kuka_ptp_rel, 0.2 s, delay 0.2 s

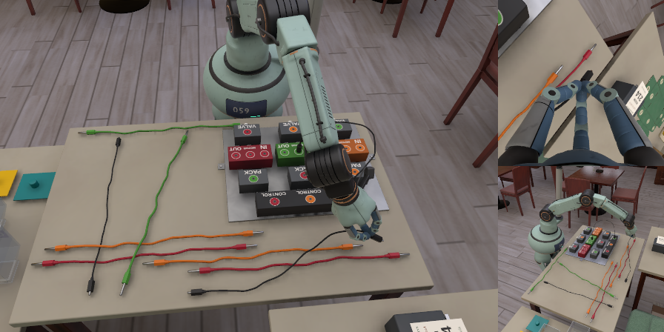R joints -16 50 63 34 53 -27, 620 304 121, 5 51 -86, 91 33 25, 0, tips 0 -6 148, 4 4 148, -7 5 149. Torso joints 283. Base. Camera 1077 28 884, -65 -1 -76, -3 100 1

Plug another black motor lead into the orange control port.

PTP_REL {A1 -3.36, A2 -4.94, A3 4.23, A4 -13.53, A5 4.24, A6 7.68}
